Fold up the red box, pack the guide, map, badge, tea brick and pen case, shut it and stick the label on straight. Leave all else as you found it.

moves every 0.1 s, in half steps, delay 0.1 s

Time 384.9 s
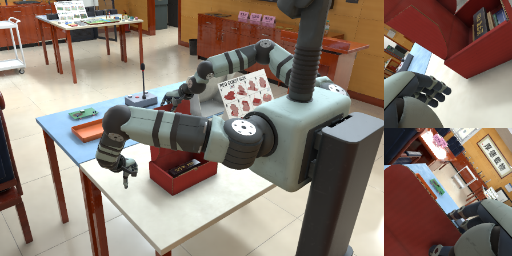C527 R482638573480596521432471567023t513529605i517587605m503542606r490543602e572571554 L448685515504599514475514404070t513502604i518420605m503420605r490419603e460590442

R519502485524500524500t502515494i500491502m501494497e502512507
R516502485524500524500r500504500
R512504486523500525500t501511496m501491496
R509506492523500525500t501509497m500490495
R507508495523500525500m500489494
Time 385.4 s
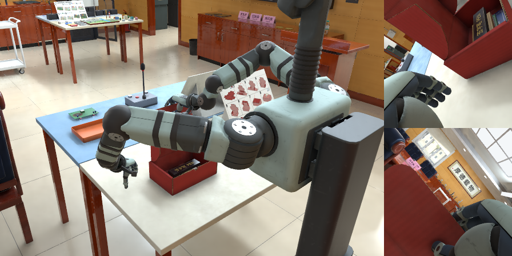C527 R485639570460582540441443558014t513534603i517577607m504544607r489559602e573574556 L448685515504599514475514404070t513502604i518420605m503420605r490419603e460590442

R505510497524502524500i500499500r500499500
R503516503523502523500
R498528511523500523500
R494532516520500520500
R495526512511500512500t501506498m502489494
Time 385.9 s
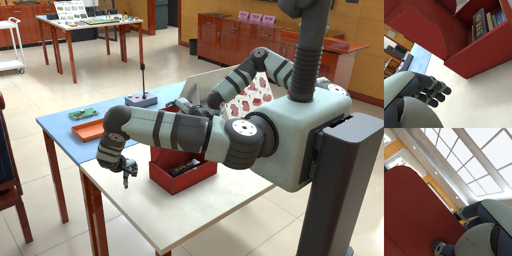C527 R485640570444562556456421543013t513535602i517576607m502545607r489558602e567579553 L448685514504599514475514404070t513502604i518420605m503420605r490419603e460590442

hold
Rt501503499m503487494
hold
hold
Rt499501500m499491496
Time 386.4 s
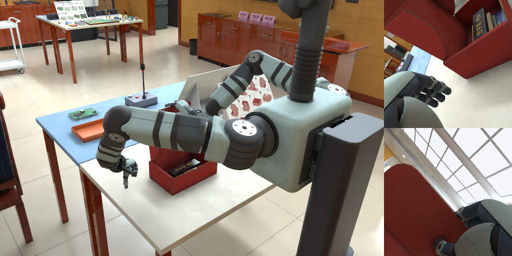C527 R484641572441555559461416538011t514537602i517576607m505547607r489558602e564581551 L448685515504599514474514404070t513502604i518420605m503420605r490419603e460590442

Rt498500500m497498499
Rt498499500m497500500r500501500
R502512501i500501500m499500499
Rt500498500i500502500m500499499r500502500
Rt500498500i500502500m500498499r500502500
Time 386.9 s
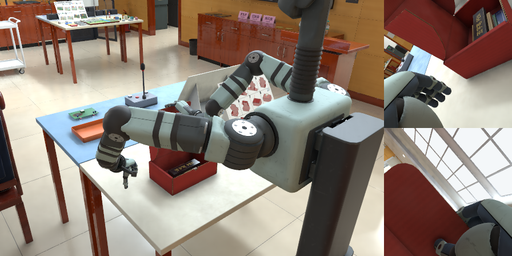C527 R483642572441555559461417539014t513537602i517576607m503551608r489559602e564581551 L448685514504599514475514404070t513502604i518420605m503420605r490419603e460590442

Rt500495500i500504499m500501499r500505500
Rt500483502i500511496m500506498r500507500
Rt500476503i500516493m501512498r500510500
Rt500475502i500521489m501515497r500511500
Rt500479501i500519489m501520497r500512500
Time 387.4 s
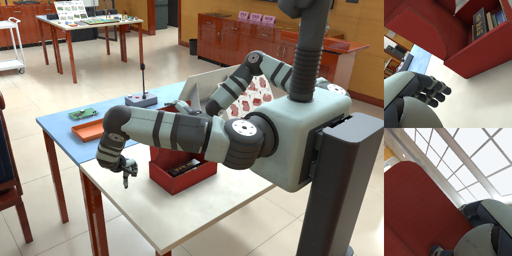C527 R484642572441555559461417539038t513523603i517587604m503560606r489566602e564582551 L448685515504599514475514404070t513502604i518420605m503420605r490419603e460590442

Rt500483500i500514491m501525496r501512499
Rt500486500i500510492m500518499r500512499
Rt500487499i500505495m500511501r500511500
Rt500488498m500506502r500508500
Rt500488496m500507499r500510498
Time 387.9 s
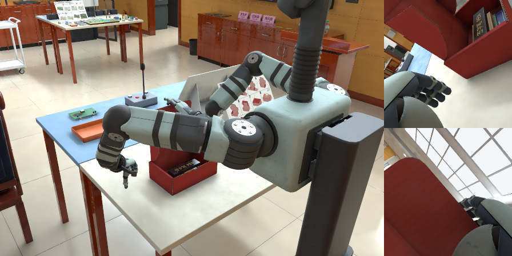C527 R483643572441556558460417539081t513496604i517609590m504587603r489585602e564582551 L448685515504599514475514404070t513502604i518420605m503420605r490419603e460590442

Rt500488495i500501500m500509496r500510495
Rt500489494m500511494r500511494
Rt501489493m500511492r500511493
Rt500489492m500511492r500512492
Rt500490491m500510492r500508494
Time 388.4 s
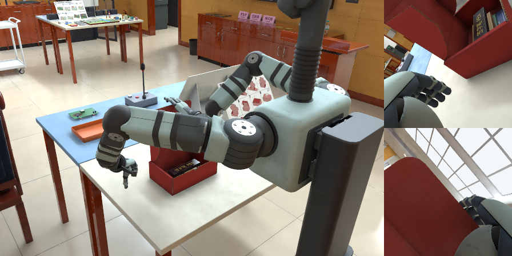C527 R483643572441556558460417539081t513479598i518610589m504600599r489600596e564582551 L448685515504599514475514404070t513502604i518420605m503420605r490419603e460590442

Rr500508494
hold
Rr500503497
hold
hold
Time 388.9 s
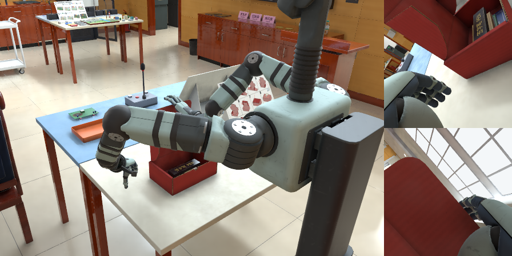C527 R483643572441556558460417539081t513469589i517610589m504610591r489611588e564582551 L448685515504599514475514404070t513502604i518420605m503420605r490419603e460590442

R498496496492496491500
R494494495482492481500
R492492493477490475500
R492496493477490475500
R493502499477492475500
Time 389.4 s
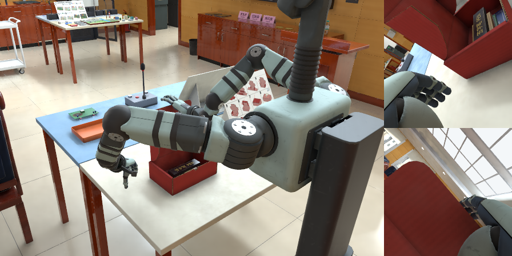C527 R482643571446568550450426545081t513469589i517610590m504610591r489611587e565575550 L448685515504599514475514404070t513502604i518420605m503420605r490419603e460590442

R493512505478496476500
R495520509485498481500
R496528507492498491500
R498532506
R499538504502500501500
